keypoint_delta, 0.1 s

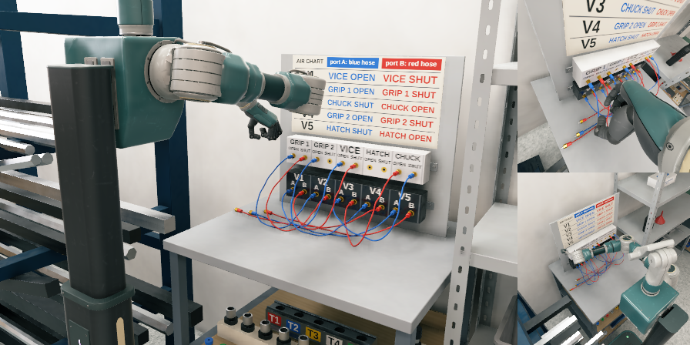R 16 304 1541, -7 96 28, 100 8 -3, 11, tips 17 29 107, 17 66 108, 7 44 74, -10 40 66, -21 39 60. Base. Camera 562, 0 26 97, 100 0 0

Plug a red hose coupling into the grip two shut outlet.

R473514509497501495488500504t500500499i500500500m500500500r500500500l500500500 B500500500
